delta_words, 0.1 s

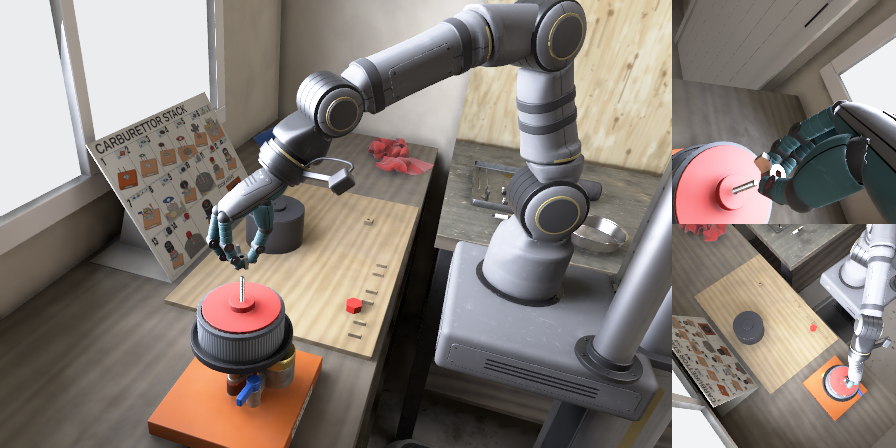R -85 347 510, 0 100 0, -92 0 -38, 8, tips 13 29 104, 20 47 105, 5 51 105. Base. Camera 1430, 4 49 87, 100 -9 0

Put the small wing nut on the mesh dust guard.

R down 7 near 1 ccw 1 close 8t501510497i499496499m500495498 B500500500
